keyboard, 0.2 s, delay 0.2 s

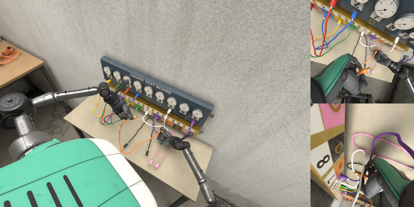R 101 879 507, -64 2 77, 0 100 -3, 2, tips 18 36 105, 18 59 107, 7 46 62, -10 43 55, -22 42 51. L -55 700 450, 63 47 -62, 1 -80 -60, 3, tips 18 -34 105, 18 -60 107, 6 -45 62, -10 -44 56, -22 -42 51. Base. Camera 967, 7 77 63, 100 -8 0

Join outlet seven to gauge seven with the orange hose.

R> d8 r1 w12 k1 q1 j1 x2 L> x3
